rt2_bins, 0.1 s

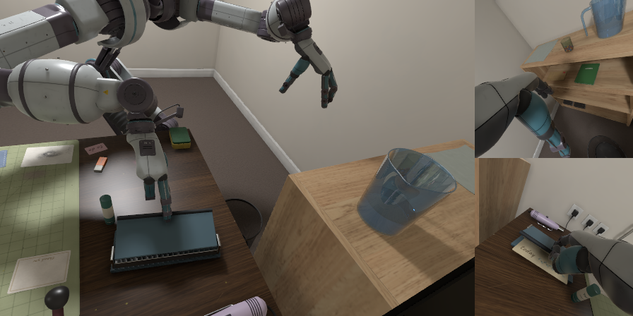R 564 -613 74, 8 -8 -99, 62 -78 11, 0, tips 44 96 117, 41 127 153, 8 50 80. L 821 -158 269, 0 0 -100, -100 0 0, 119, tips 22 14 152, 30 -130 154, 6 -130 154. Camera 828 -983 606, -16 76 -63, 92 35 18

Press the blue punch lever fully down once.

0 128 127 134 128 128 128 255 128 128 128 127 130 127 128 128 128 128 128 128 128 128 128 0 128 128 128 128 128 128 128 128 128
